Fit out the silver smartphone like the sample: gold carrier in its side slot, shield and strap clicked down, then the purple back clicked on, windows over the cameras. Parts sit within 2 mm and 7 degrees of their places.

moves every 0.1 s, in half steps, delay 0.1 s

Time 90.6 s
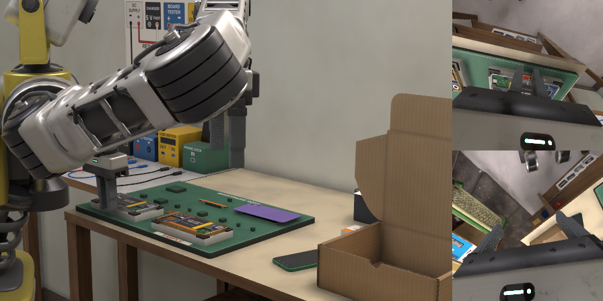C513 R500566517500600500477500597110e493527447 L435628658504600504430500571018e361567651

L493498494
hold
L500498500
L503500503
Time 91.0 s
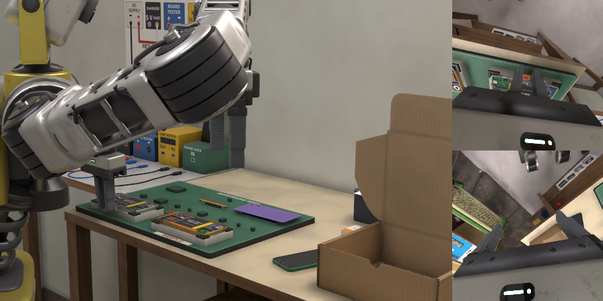C513 R500566517500600500477500597110e493527447 L434627657504600504430500571018e360566650

L505500503
L505500503
hold
L501502502
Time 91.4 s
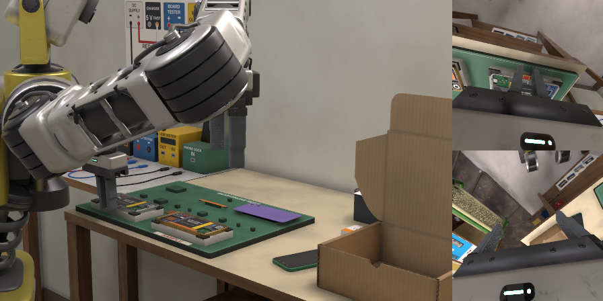C513 R500566517500600500477500597110e493527447 L435627658504600504430500571018e361566651

hold
hold
L502500501
L501500502
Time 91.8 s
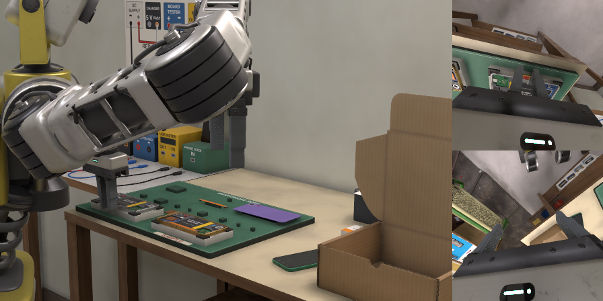C513 R500566517500600500477500597110e493527447 L435627658504600504430500571018e361566652

hold
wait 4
L501500502
L505500503e505508503
L505500503
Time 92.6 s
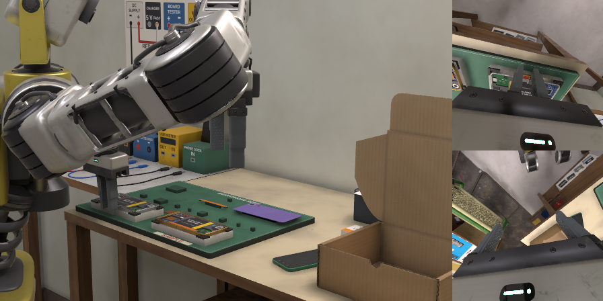C513 R500566517500600500477500597110e493527447 L435627659504600504430500571018e361567652

hold
hold
L500500500
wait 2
L500500500500502500510
L500500500500502500505
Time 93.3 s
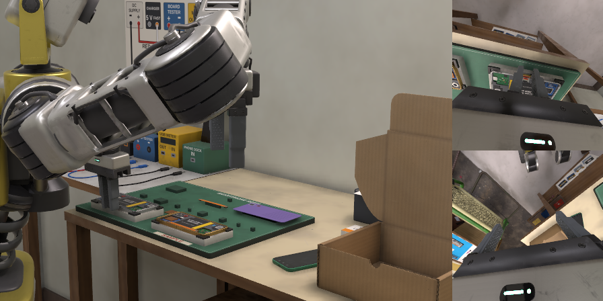C513 R500566517500600500477500597110e493527447 L436628659504600504430500572028e362567652

L500500500500500500500
hold
L499500498497500503500
L493498494494500507500
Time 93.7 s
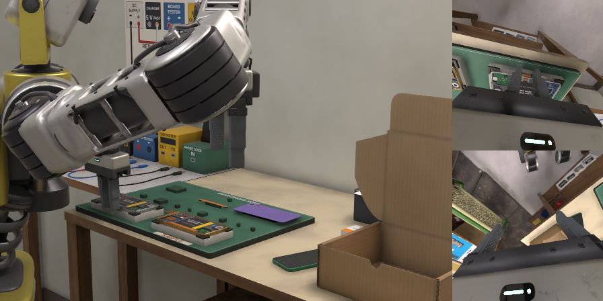C513 R500566517500600500477500597110e493527447 L436628659503600503430500572023e362567653

L493498494494500507500
L497500497497500505500
L500500500
hold
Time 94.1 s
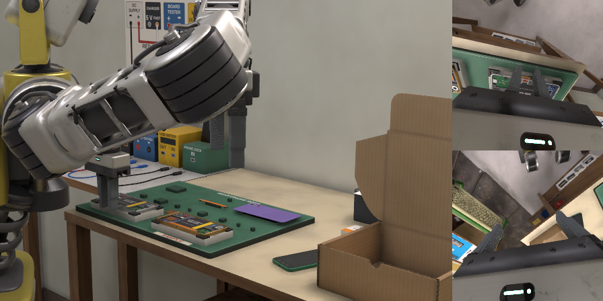C513 R500566517500600500477500597110e493527447 L435627658500600500430500572023e363566654

hold
L500500500500500500485
hold
hold
hold
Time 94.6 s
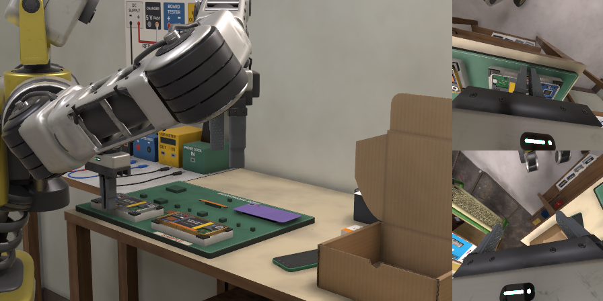C513 R500566517500600500477500597110e493527447 L435627658500600500430499572006e363566654

L502500501
L503500503
L505500505
L507500506
L505500505
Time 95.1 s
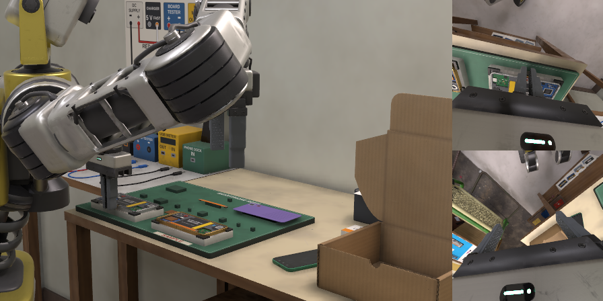C513 R500566517500600500477500597110e493527447 L436627659500600500430499572006e364566655

hold
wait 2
L499498498
L497494497
L497488497
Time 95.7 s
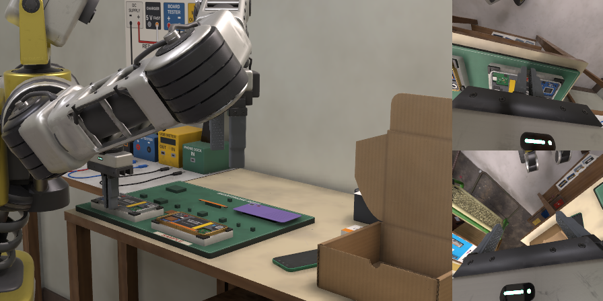C513 R500566517500600500477500597110e493527447 L436627659500600500430500572006e364566655

L502482499
L528476505
L557474511498500499519e555500548
L583482516e580490565
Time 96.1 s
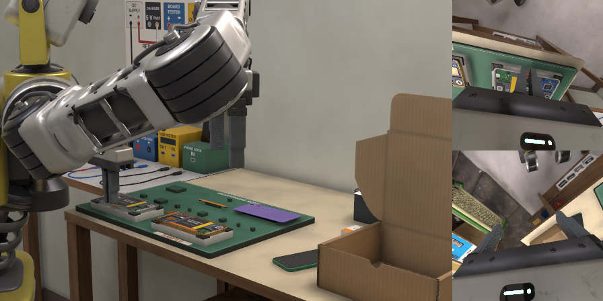C513 R500566517500600500477500597110e493527447 L440623660500600500430500572009e370566660

L599490518500498500500e601476571
L604502520
L599510518
L571516513
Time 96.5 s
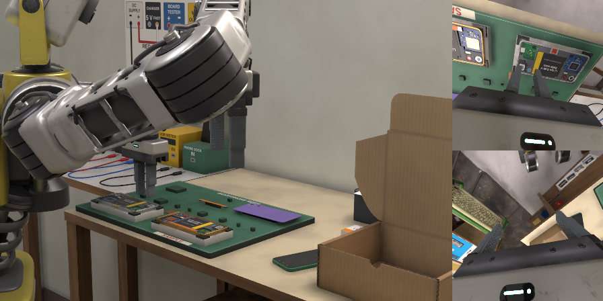C513 R500566517500600500477500597110e493527447 L461621664499600500430500571025e393558674

L541516509
L517512505
L506508502
L502506501
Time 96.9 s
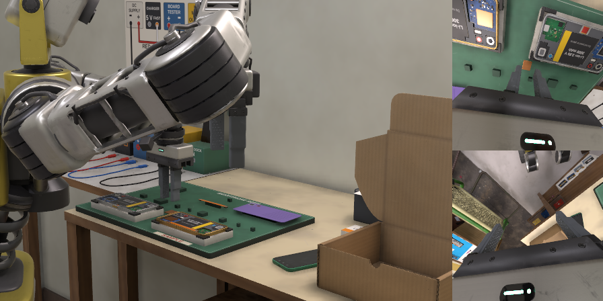C513 R500566517500600500477500597110e493527447 L469624665500600500430500571025e399556675

hold
hold
hold
hold
L499512498500498500500
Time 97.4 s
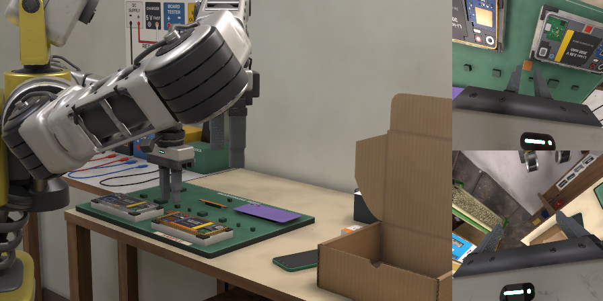C513 R500566517500600500477500597110e493527447 L469625665500600500430500571025e399556675

L499526498
L500530500500498500500
L500524500
L500516500
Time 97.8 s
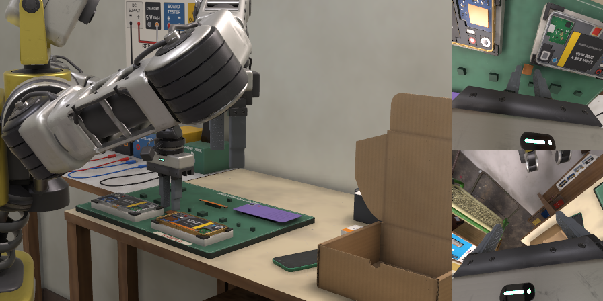C513 R500566517500600500477500597110e493527447 L469630665500600500429500570025e401556676

L500510500
hold
L500502500
L500502500500500500495
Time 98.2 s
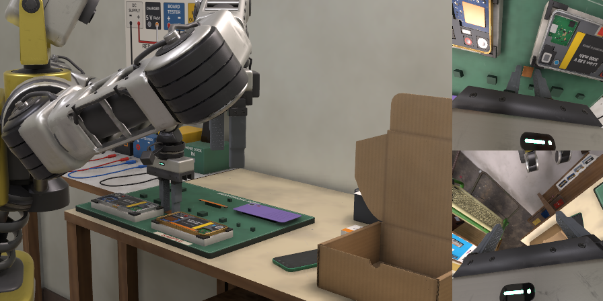C513 R500566517500600500477500597110e493527447 L469632665500600500429500570026e401555676

hold
hold
L500502500500500500497
hold
L500502500500500500496
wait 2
L500492500
L500480500
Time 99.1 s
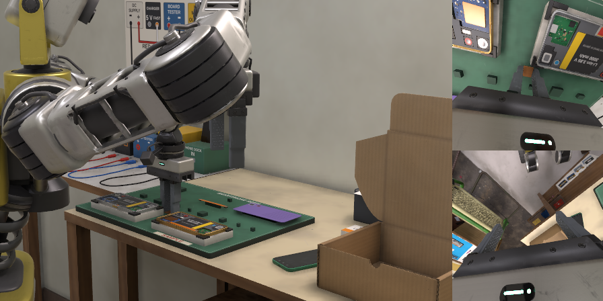C513 R500566517500600500477500597110e493527447 L469632665500600500429500570019e401556676

L500468500
L496460501500496500500
L475462510500470500500
L450466518500442500500
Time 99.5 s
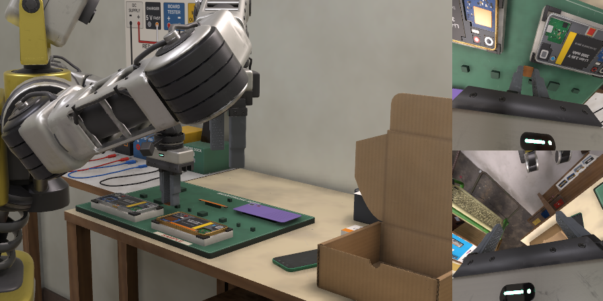C513 R501566517500600500477500597110e493527447 L468624665500600500426500567019e396557675

L430476521500420500500
L421486524500406500500
L418494528499400502500e421530456
L418500528499400502500e426530451
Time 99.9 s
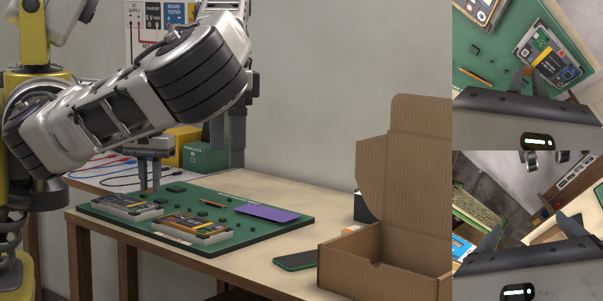C513 R500566517500600500477500597110e493527447 L453620670501600500401501510019e378563667

L419508526500400500500e432526446
L423514523500404500500e438522446
L443516518499426502500e458514462
L466516512499452502500e477508477
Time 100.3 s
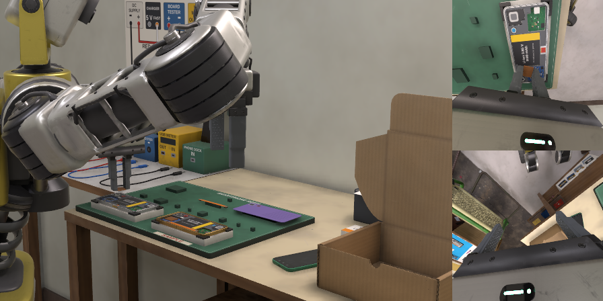C513 R500566517500600500477500597110e493527447 L436621676501600500419500441019e366567656

L482514506502476501500
L493508502
L498504501
L500502500500500500500
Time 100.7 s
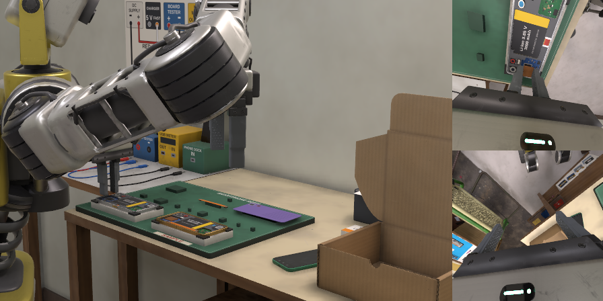C513 R500566517500600500477500597110e493527447 L433624677500600500429500429019e364568654

hold
L500500500
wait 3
L500504500
L501508502498502499500
